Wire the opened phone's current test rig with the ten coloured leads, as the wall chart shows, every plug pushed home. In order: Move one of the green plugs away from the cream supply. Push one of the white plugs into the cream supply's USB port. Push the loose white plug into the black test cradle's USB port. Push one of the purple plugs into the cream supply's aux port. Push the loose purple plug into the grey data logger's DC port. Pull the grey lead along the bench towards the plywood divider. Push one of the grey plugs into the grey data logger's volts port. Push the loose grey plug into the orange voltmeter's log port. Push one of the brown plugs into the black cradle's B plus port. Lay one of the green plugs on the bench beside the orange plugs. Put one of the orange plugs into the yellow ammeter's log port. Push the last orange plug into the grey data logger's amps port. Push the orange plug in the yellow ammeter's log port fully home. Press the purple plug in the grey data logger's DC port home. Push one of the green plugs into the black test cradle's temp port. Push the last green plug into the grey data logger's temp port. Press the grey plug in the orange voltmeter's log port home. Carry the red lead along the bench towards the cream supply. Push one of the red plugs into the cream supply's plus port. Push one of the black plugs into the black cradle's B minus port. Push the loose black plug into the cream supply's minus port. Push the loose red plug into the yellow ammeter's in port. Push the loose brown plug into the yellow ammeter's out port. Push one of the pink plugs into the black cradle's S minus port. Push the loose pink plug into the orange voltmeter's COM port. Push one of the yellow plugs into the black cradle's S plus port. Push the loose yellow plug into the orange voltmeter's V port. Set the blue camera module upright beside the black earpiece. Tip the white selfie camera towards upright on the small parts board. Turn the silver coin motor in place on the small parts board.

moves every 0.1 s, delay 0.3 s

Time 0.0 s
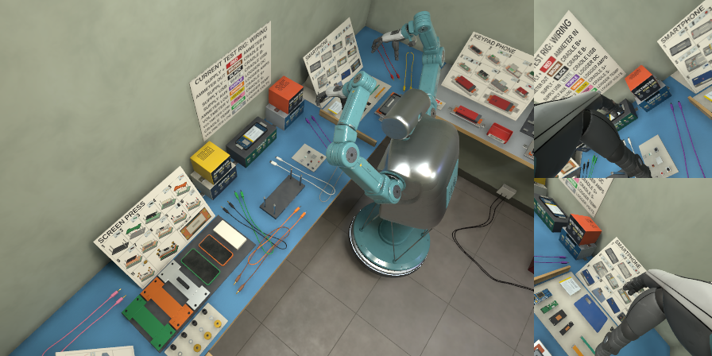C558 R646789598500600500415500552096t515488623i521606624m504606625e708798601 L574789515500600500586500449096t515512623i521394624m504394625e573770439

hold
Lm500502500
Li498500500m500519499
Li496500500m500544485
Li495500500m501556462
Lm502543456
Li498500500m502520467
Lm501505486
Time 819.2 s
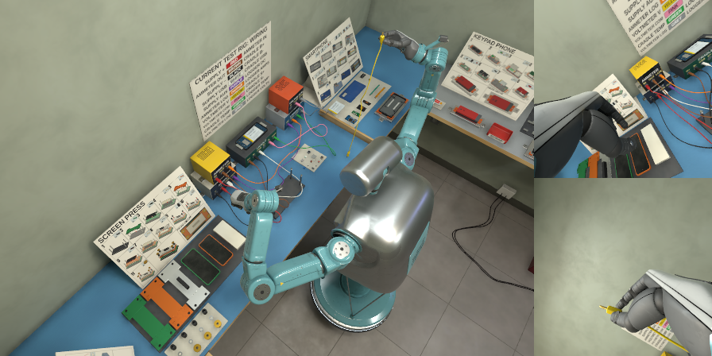C558 R604701506416466458455500589001t516535624i517556626m506545563e672788518 L482793398502600503584500446011t515472625i515434625m506457574e494793329

R520510518501511498500
R522509519501511498500
R522508520500511498500
R521509519500510498500
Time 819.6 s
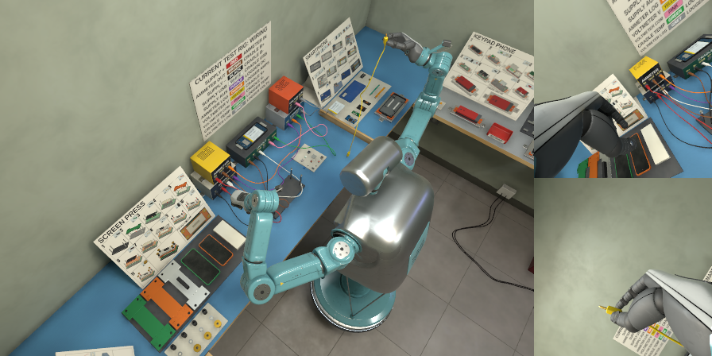C558 R611705512411467468467500594001t516535624i517556626m506545563e678792516 L482793398502600503584500446011t515472625i515434625m506457574e494793329

R519510518501509498500
R516512516501506498500
R513513514500504498500
R508516514500502497500
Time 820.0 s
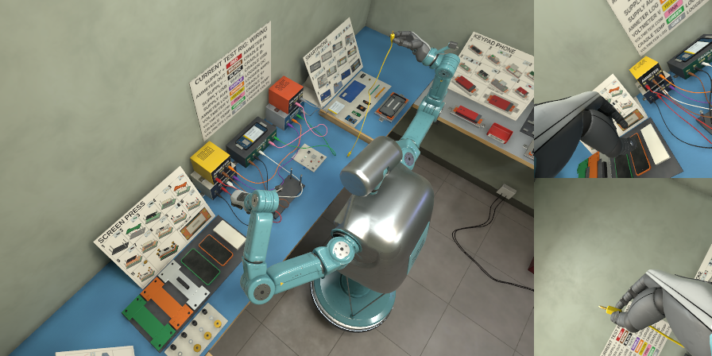C558 R621710522406471484483500599001t516535624i517556626m506545563e682796513 L482793398502600503584500446011t515472625i515434625m506457574e494793329

R502519514501501496500
R497523517501500495500e510514493
R492527520501500493500t501506499
R489529523501500493500
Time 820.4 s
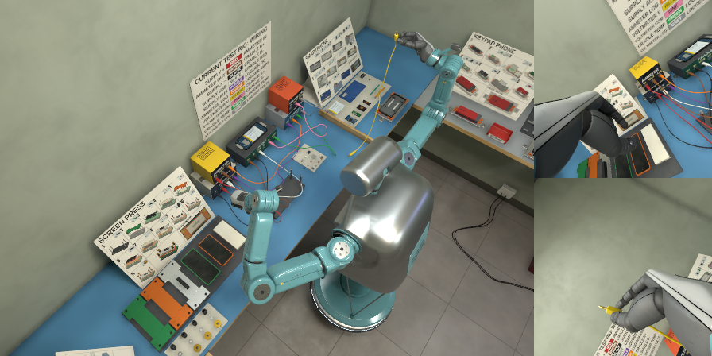C558 R624717528404475487487500599001t516535624i517556626m506545563e687801509 L482793398502600503584500446011t515472625i515434625m506457574e494793329

R486530524501500493500
R485529524501500493500t502509497i501491496
R484528523501500492500t502511497i501489496
R485525521500500493500t502509497i501491497m500500499
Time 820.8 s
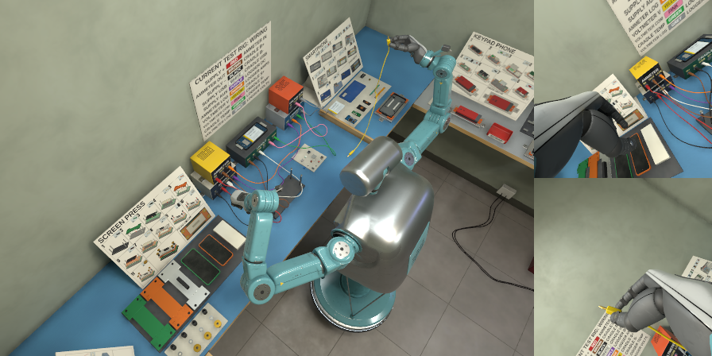C558 R621727536402483487486500599001t516534625i517556626m506545563e691806506 L482793398502600503584500446011t515472625i515434625m506457574e494793329

R487522518500501494500t501508498i501492498
R491516513501501496500
R494510508i501492497
R497505504500500499500
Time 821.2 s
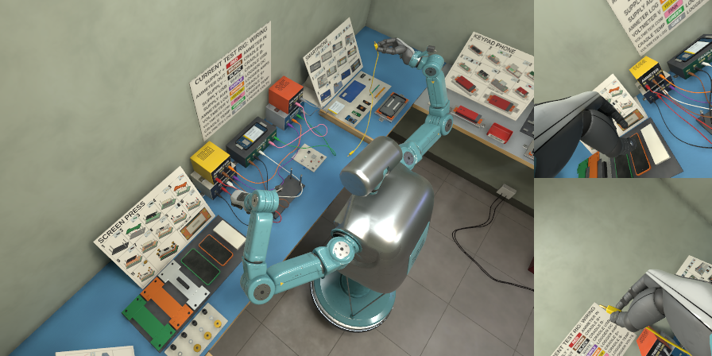C558 R614739546401493486486500599001t517534624i516556625m506545563e692807505 L482793398502600503584500446011t515472625i515434625m506457574e494793329

hold
hold
hold
hold
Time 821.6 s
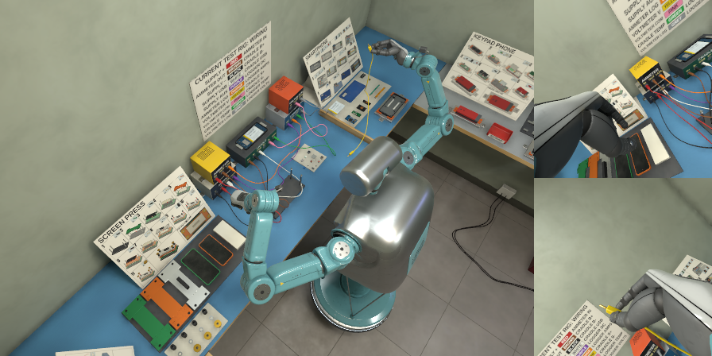C558 R612743549401496487487500599001t517534625i516555625m506545562e692807504 L482793398502600503584500446011t515472625i515434625m506457574e494793329

hold
R500499501
hold
hold
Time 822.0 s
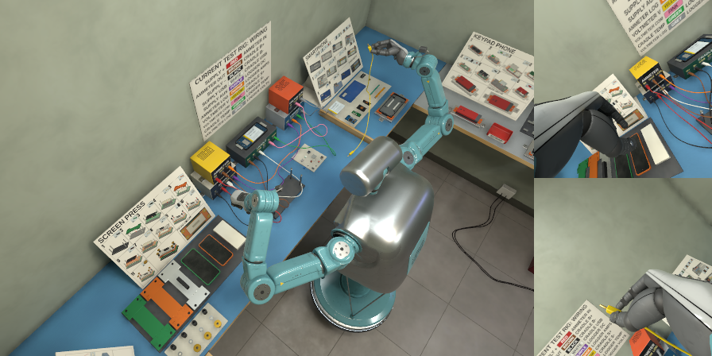C558 R612743549401496487487500599001t517534625i516555625m506545562e692807504 L482793398502600503584500446011t515472625i515434625m506457574e494793329

hold
R495501504
R488502510500499499500
R478504518500498499500
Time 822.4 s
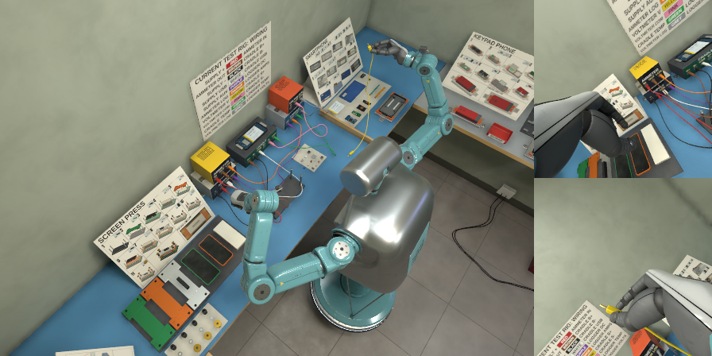C558 R612743549401496487487500599001t517534625i516555625m506545562e692807505 L482793398502600503584500446011t515472625i515434625m506457574e494793329

R469506524500497499500
R462507529500497498500
R458508532501497498500t500509497
R455509533501497498500t500511496i502490496
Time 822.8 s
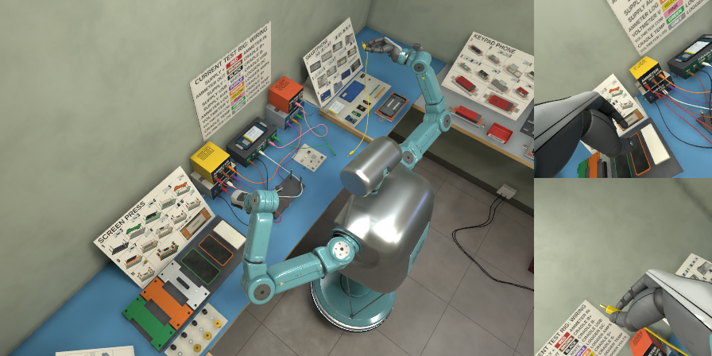C558 R604745556401498484484500599001t517534625i516555625m506545562e688804508 L482793398502600503584500446011t515472625i515434625m506457574e494793329

R455511533500497497500t500513496i502488496
R459511530500497497500t501514495i503486494
R463511525501497497500t501516495i503484494
R472511517501498497500t501517494i503482493
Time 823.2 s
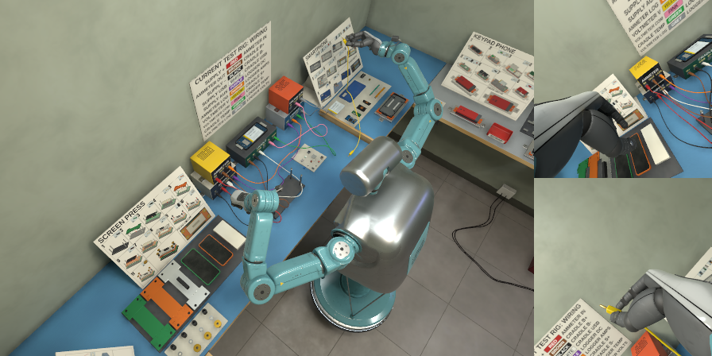C558 R585748569402502478478500598001t516535624i516556625m506545562e676797518 L482793398502600503584500446011t515472625i515434625m506457574e494793329

R480512509501499497500e488494505 Le499500500
R487512499501500496500t501512496i501487495
R491512491501500496500t501507498i500492497
R491515483501500495500
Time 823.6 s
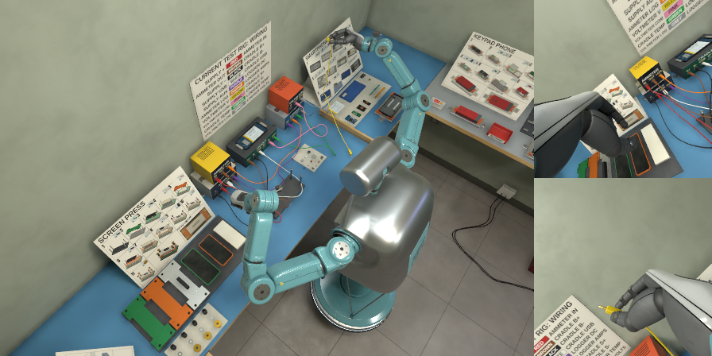C558 R573754577404507474474500597000t516535624i518555626m506545562e666794522 L482794398502600503584500446011t515472625i515434625m506457574e494793329

R489517478502500495500
R485517473502499494500
R483518470501499494500
R482520468501499493500
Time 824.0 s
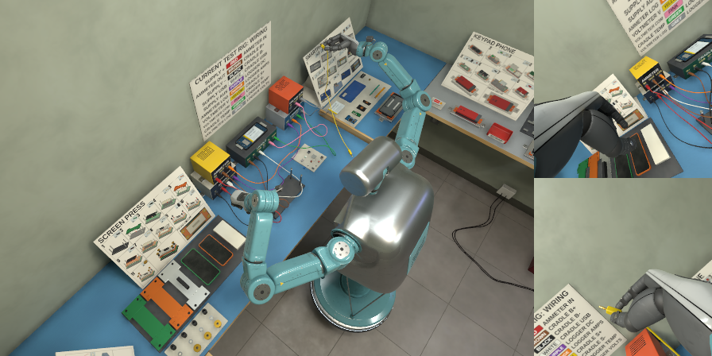C558 R568760571404514475474500597001t516535624i517556626m506545562e668795522 L482793398502600503584500446011t515472625i515434625m506457574e494793329

R481521467502499493500
R480522467502499493500
R480523467502499492500
R480523470502500492500
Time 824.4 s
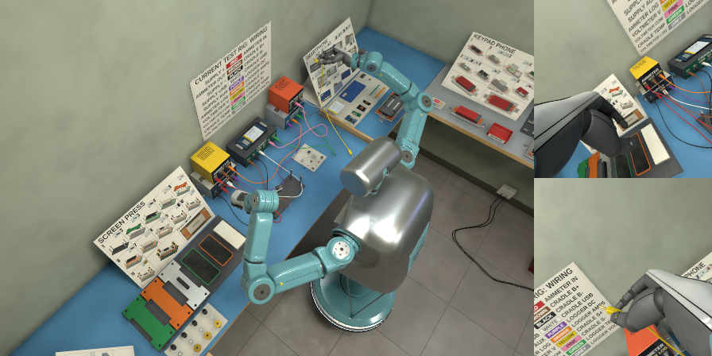C558 R560770556407525474473500596001t516534624i517556626m506545562e670796521 L482793398502600503584500446011t515472625i515434625m506457574e494793329

R481523473503500492500
R481526476503500490500
R480529477503500489500
R479534477503501488500e482494507
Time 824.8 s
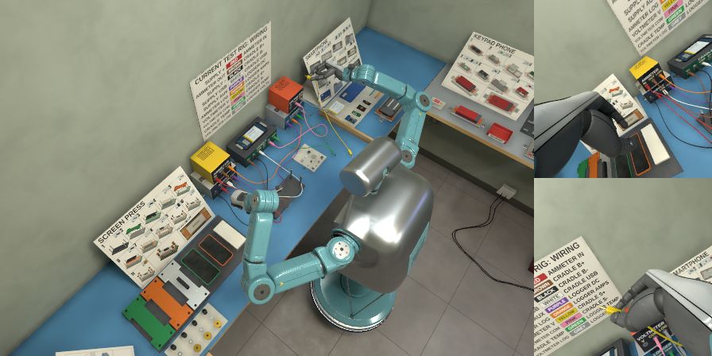C558 R552779545410535475473500596001t516534624i517556626m506545562e667796522 L482793398502600503584500446011t515472625i515434625m506457574e494793329

R478537476503501486500e478491508
R478539476504502485500
R478540477504503485500t503508498i501492497
R479539479503503485500
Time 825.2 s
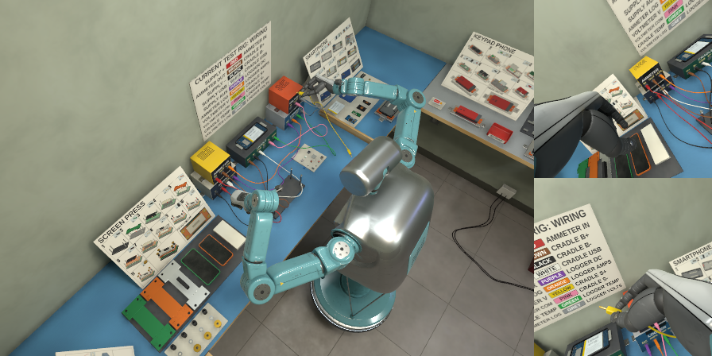C558 R543795534418554479475500597001t516534624i517556626m506545562e659793525 L482793397502600503584500446011t515472625i515434625m506457574e494793329

R481537480503502486500t502508498
R483533482503502487500
R486528485503502489500
R490520490502502492500
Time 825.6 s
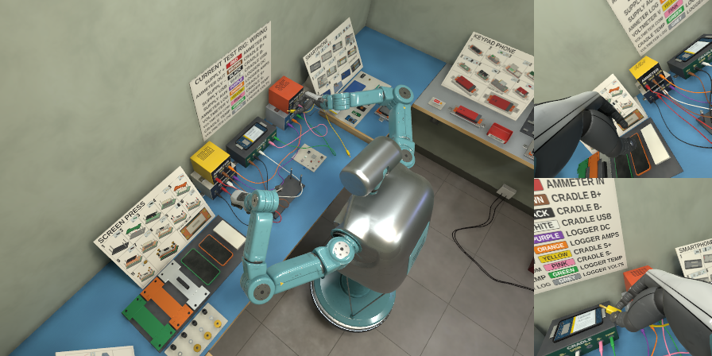C558 R536810526429569484478500598001t517534624i516556625m506545562e645791528 L482793398502600503584500446011t515472625i515434625m506457574e494793329

R493514493501501495500
R497507497500501498500
R499502499
hold
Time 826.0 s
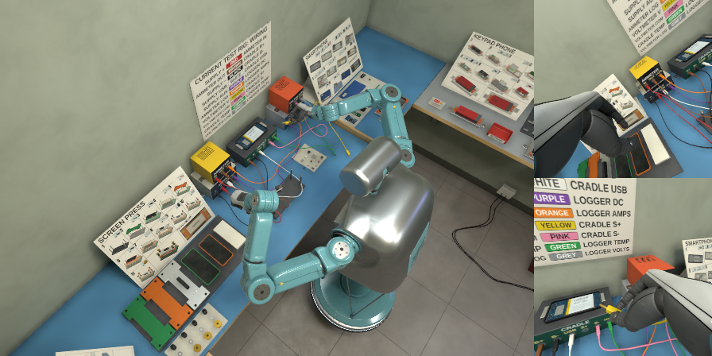C558 R531820522438577488481500598001t517534625i516556625m506545562e634791528 L482793398502600503584500446011t515472625i515434625m506457574e494793329

hold
R498504498500502499500
R495510496500505498500e488496499
R492518492501509497500
R489524489501512496500
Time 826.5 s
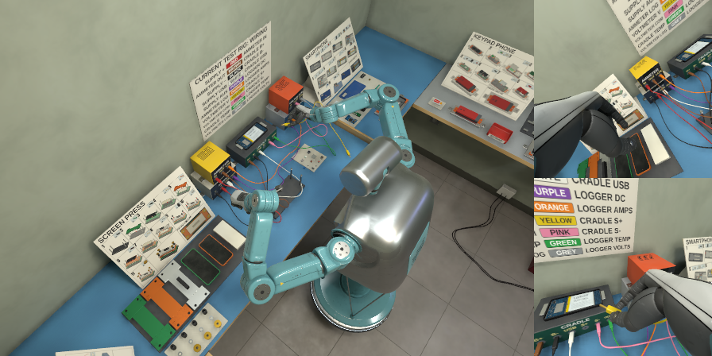C558 R531821521438577488482500598001t517534625i516556625m506545562e633791528 L482793398502600503584500446011t515472625i515434625m506457574e494793329

R486530486500515496500
R484533485500517495500
R484533485500519495500t500508497
R485532486500519496500
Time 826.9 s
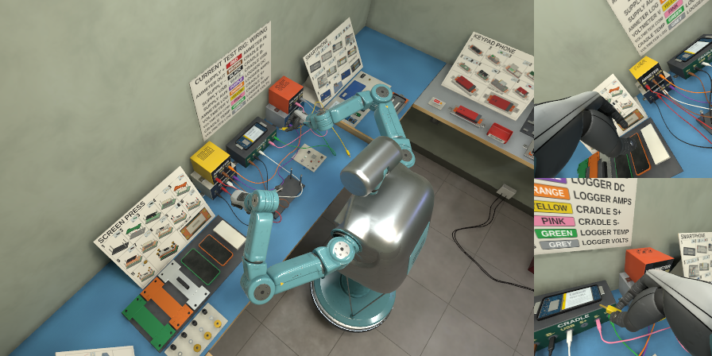C558 R527829518441580497496500600001t517534625i516556625m506545562e619791526 L482793398502600503584500446011t515472625i515434625m506457574e494793329

R487528488500518498500
R488524491500517499500
R488522492500518500500e465504477
R488520492500520500500e465497473
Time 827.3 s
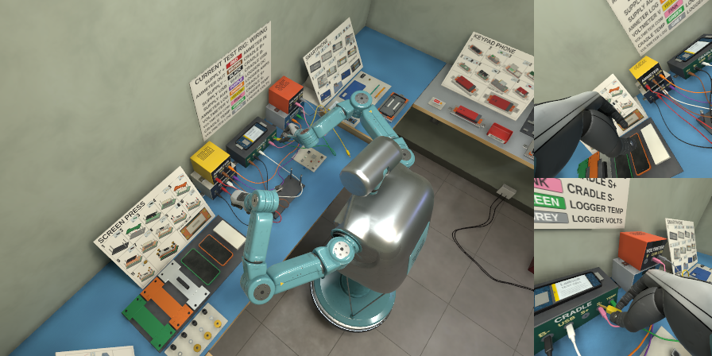C558 R521843513447584512523500597001t517534624i516556625m506545562e599796519 L482793398502600503584500446011t515472625i515434625m506457574e494793329

R488517494500519500500t500509498i501492497e468498473
R489515496500516500500t500511497i501490496e474505476
R491511498500512500500t501513496i502488495
R494508499500508500500t501511497i502490497
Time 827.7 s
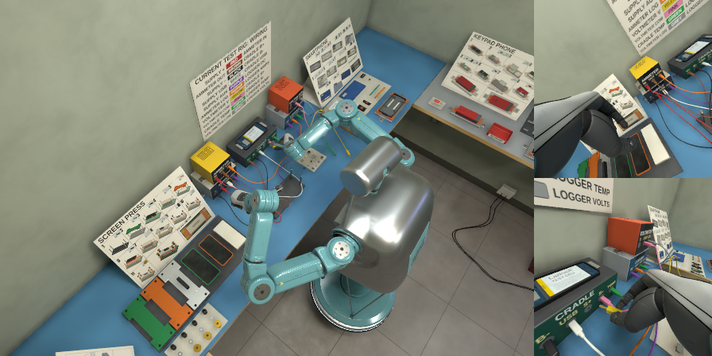C558 R516852510452584526548500588001t517534624i516555625m506545562e585797509 L482793398502600503584500446011t515472625i515434625m506457574e494793329

R496506500500505500500t501509497i501492497
R496505502500503500500t501508498i501493498
R496504502500502500500i501492497
R497503502500502500500
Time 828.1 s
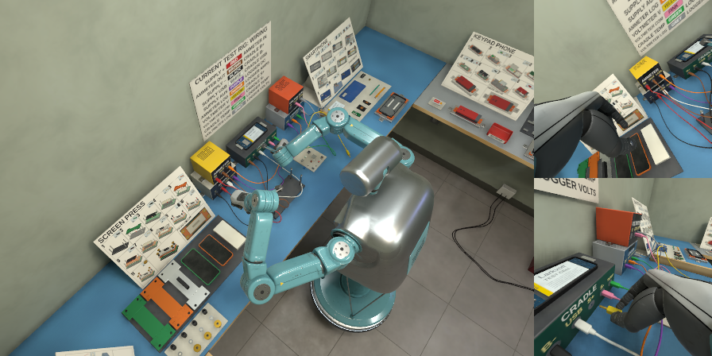C558 R512857509457584534562500578001t516535624i516556626m506545562e579800503 L482793398502600503584500446011t515472625i515434625m506457574e494793329

R497502501
R498502501500501500500
hold
R500500500
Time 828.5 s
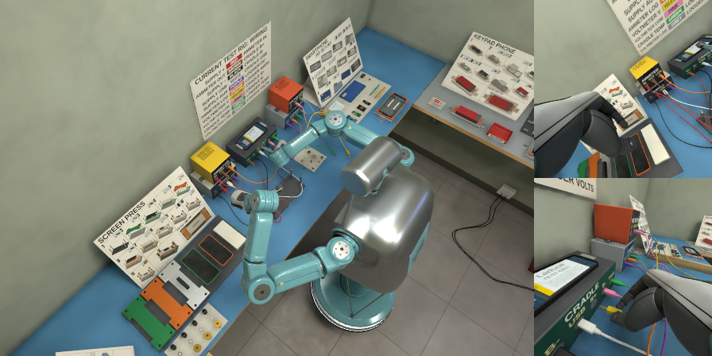C558 R511858510458584535565500576001t516534624i516556625m506545562e578801501 L482793398502600503584500446011t515472625i515434625m506457574e494793329

hold
hold
hold
hold
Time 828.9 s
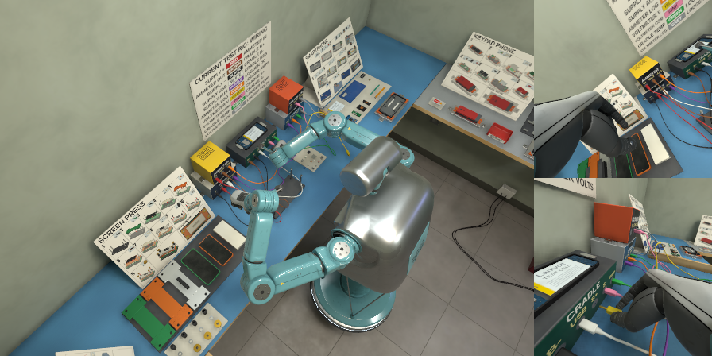C558 R511858510459584535565500576001t516534624i516556625m506545562e577802501 L482793398502600503584500446011t515472625i515434625m506457574e494793329

hold
hold
hold
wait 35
R499500502
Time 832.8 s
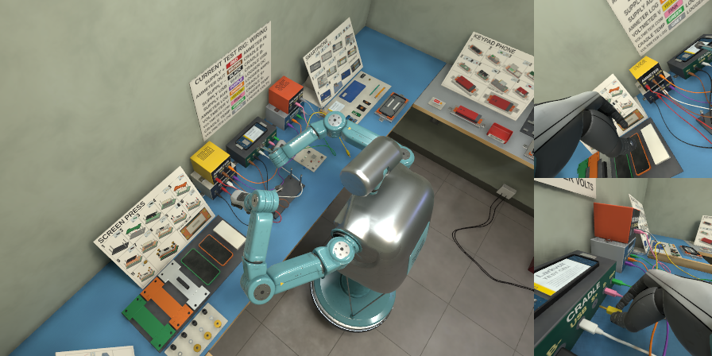C558 R511858510459584535565500576001t516534624i516556625m506545562e577802501 L482793398502600503584500446011t515472625i515434625m506457574e494793329

R497500504
R497500504
R497500503
R497500503
R496500503
R496500503
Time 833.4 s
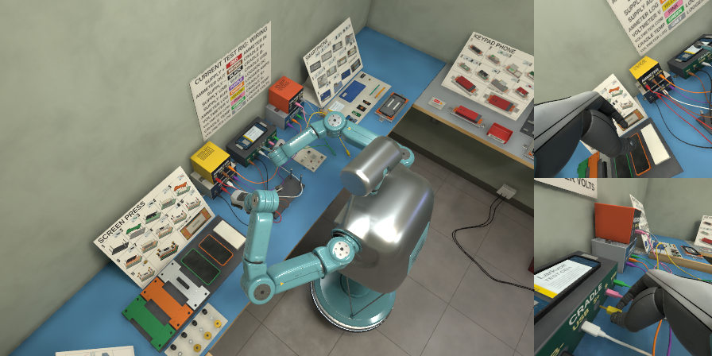C558 R510858512459584535565500576001t516534624i516556625m506545562e577802500 L482793398502600503584500446011t515472625i515434625m506457574e494793329

R497500502
hold
R499500501
hold
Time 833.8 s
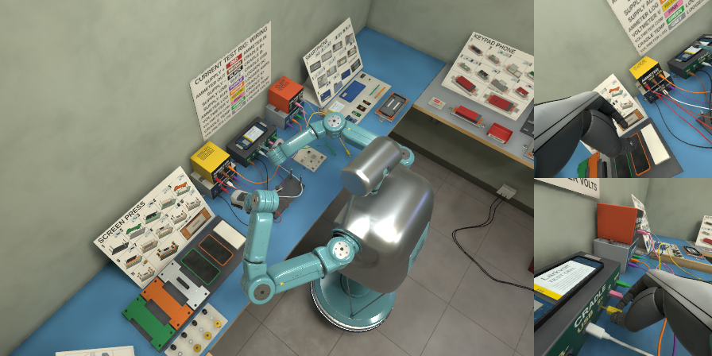C558 R508858513459584535565500576001t516534624i516556625m506545562e576802500 L482793398502600503584500446011t515472625i515434625m506457574e494793329

Rt502509497i501493498
Rt503511497i502491497
R499500500501500501500t503513496i502489496
R499501499503500504500t503514495i502486494
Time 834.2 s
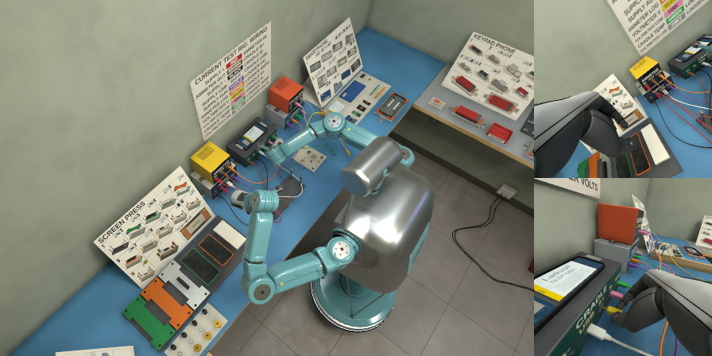C558 R508858513459584535565500576001t516534624i516556625m506545562e576802500 L482793398502600503584500446011t515472625i515434625m506457574e494793329

R498502499503500504500t503515495i503484494
R498502501t503517494i503483493
R497500502
R497500502i502482493
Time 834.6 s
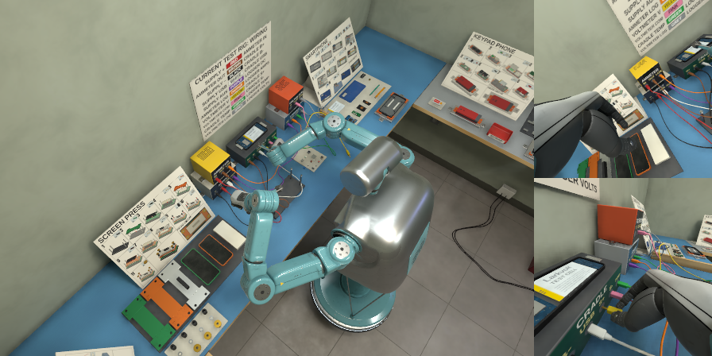C558 R508859513456581538565500576000t516536624i516556625m506545562e577802500 L482793398502600503584500446011t515472625i515434625m506457574e494793329

R497500502
hold
hold
hold
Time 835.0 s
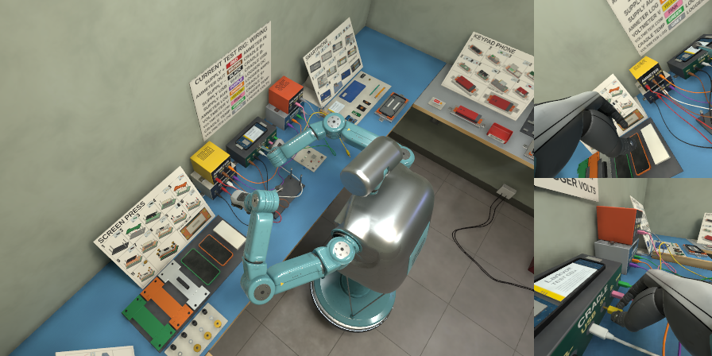C558 R507858513456581538565500576000t516536624i516556625m506545562e576802499 L482793397502600503584500446011t515472625i515434625m506457574e494793329

hold
hold
R497501502t503524490i505477489m500500501
R495501503t503525489i505475488
R494501503t503526489i505474487
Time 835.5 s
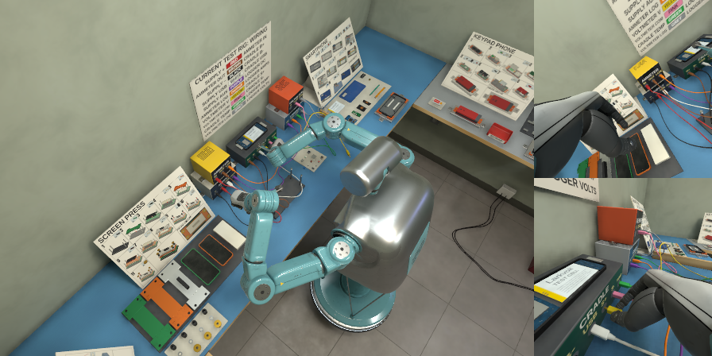C558 R507858514455581538565500576000t517536624i516556626m506545562e576802499 L482793398502600503584500446011t515472625i515434625m506457574e494793329

R493501504
R492501505
R492501506
R493502505
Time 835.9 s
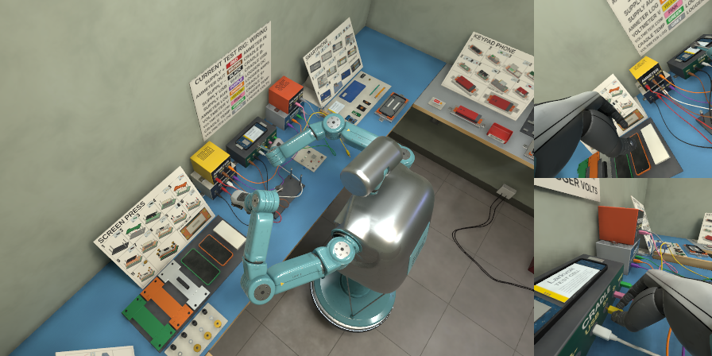C558 R506858514456581538565500576000t515537624i516556625m507545563e576803498 L483793397501600503584500445011t515472625i515434625m506457574e494793329

Rt507525489
R496501502
hold
R497501502t506519493i504479491
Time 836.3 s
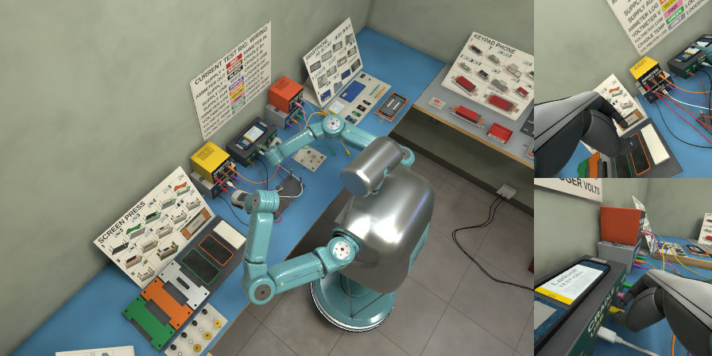C558 R505858515456581538565500576000t513537623i516556626m507545563e575803498 L482793397501600503584500446011t515472625i515434625m506457574e494793329

R500501501t502506498i501493498
R504501500t500499500i500501500
R504501500t500499500i500501500
R503500499t499499500i500502500
R504495497t499499500i500503500
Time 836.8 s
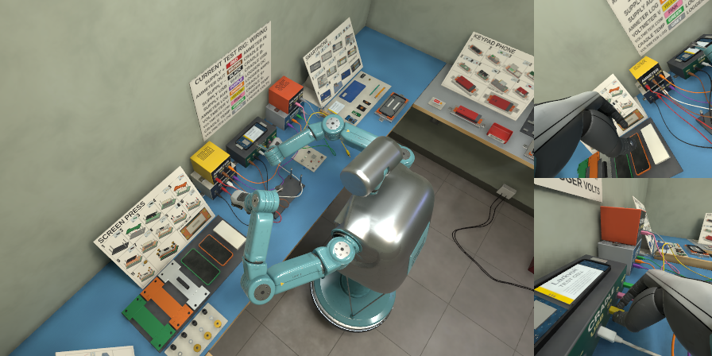C558 R505858515455581538565500576001t514535624i516557626m507545563e576803499 L482794397502600503584500446011t515472625i515434625m506457574e494793329

R507488495500499500500t500496500i500507500m500499502
R512478492500497500500t501493500i499507500m500501504
R517470489500495499500t501495500m500499506
R521464488499491498500t501498500m500499504e519469517
